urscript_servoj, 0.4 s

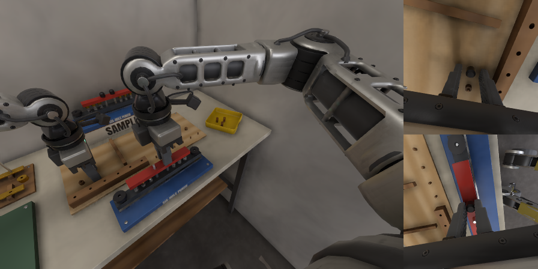R joints 96 23 -91 105 -84 90 -27, 388 -37 85, 0 0 -100, -94 -33 0, 15. L joints 107 33 -120 96 -77 69 -14, 467 156 16, 0 0 -100, -94 -33 0, 30. Torso joints 313. Base. Camera 118 -30 385, 70 -27 -67, -36 -93 0
servoj([1.6837, 0.4002, -1.5829, 1.8391, -1.4630, 1.5733, -0.4719]) # right
rq_move(221) # right
servoj([1.8658, 0.5761, -2.0924, 1.6697, -1.3489, 1.2007, -0.2460]) # left
rq_move(185) # left
set_torso([0.313])
set_base([0.000, 0.000, 0.0000])

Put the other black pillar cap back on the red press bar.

servoj([1.6574, 0.4009, -1.6040, 1.8396, -1.4923, 1.5506, -0.4738]) # right
rq_move(255) # right
servoj([1.8588, 0.5681, -2.0912, 1.6546, -1.3428, 1.2059, -0.2538]) # left
rq_move(255) # left
set_base([0.000, 0.000, 0.0002])
